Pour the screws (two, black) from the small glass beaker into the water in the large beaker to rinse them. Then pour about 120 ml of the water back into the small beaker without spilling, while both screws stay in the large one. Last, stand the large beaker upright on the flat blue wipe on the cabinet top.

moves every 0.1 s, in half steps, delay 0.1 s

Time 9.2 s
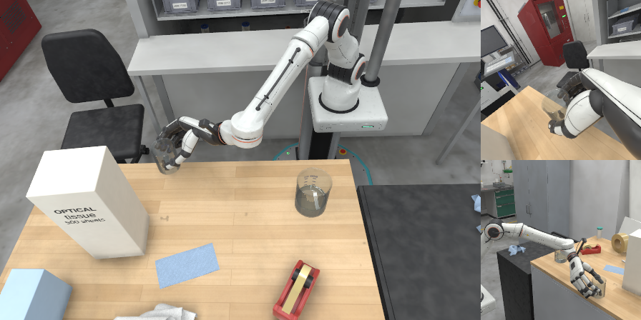C552 R430691407425556465458500591066t522523676i529609678m506611678r482606672l462623656e558630478

R591468495501480501500
R600476494503476500500
R602480493509476497500
R601480491514476497500
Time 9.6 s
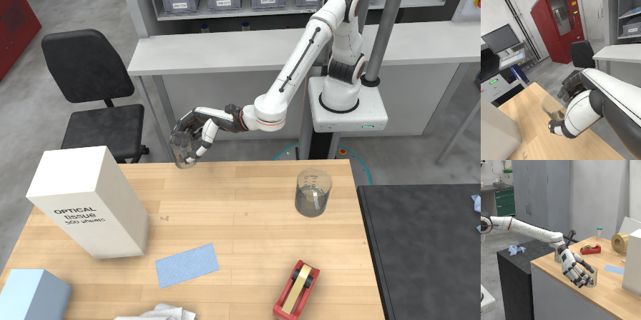C552 R451683405432557454443498582066t522523676i529609678m506611678r482606672l462623656e574619492

R601482488518476496500
R602482490521476496500
R601482488525474497500
R599482487527474499500
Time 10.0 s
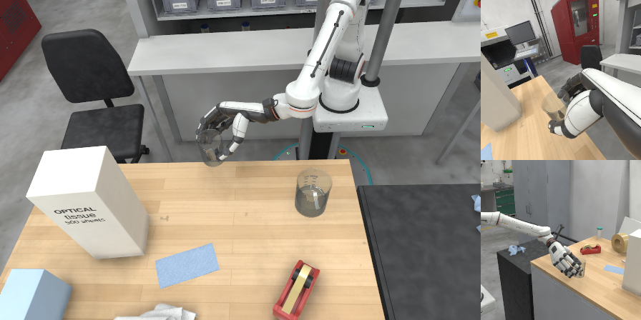C552 R473680403441564451430488570066t522523676i529609678m506611678r482606672l462623656e584615503

R596482487528476500500
R594482487530478502500
R589484486528478503500
R584484488528478503500
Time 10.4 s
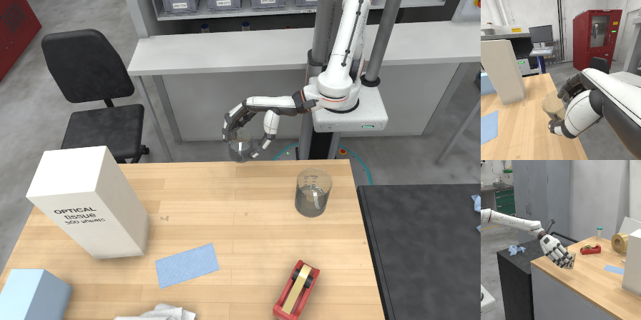C552 R492677401447572456420475555066t522523676i529609678m506611678r482606672l462623656e588614508

R578484488527480505500
R569488488525482506500
R564490488525484506500
R558490491524484505500
